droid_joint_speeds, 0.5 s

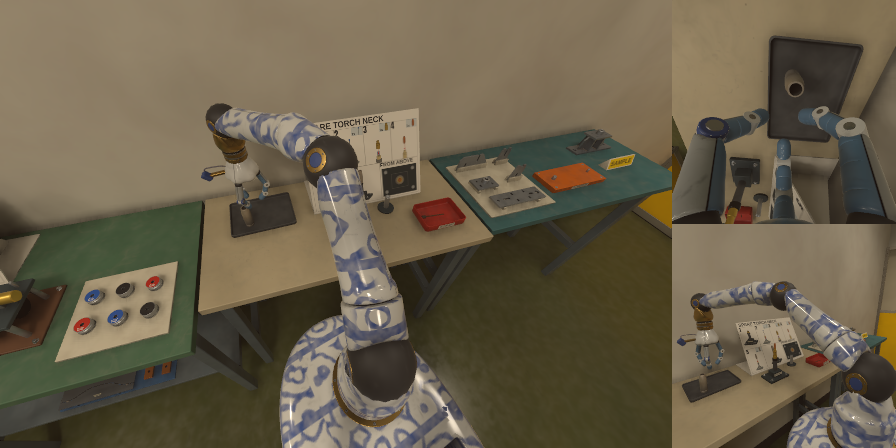R joints 18 53 52 62 -40 82 64, 635 57 128, -1 -1 -100, 80 -60 0, 40, tips 0 -28 146, 24 13 146, -24 14 147. Torso joints 478. Base. Camera 8 113 679, 56 -32 -76, -49 -87 0

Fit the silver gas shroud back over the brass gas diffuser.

[-0.20, 0.15, -0.02, -0.26, -0.07, 0.08, -0.25, 0.72, 0.000, 0.000, 0.000, 0.000, 0.000, 0.000, 0.000, 0.000, 0.000, 0.000, 0.000, 0.000, 0.000]
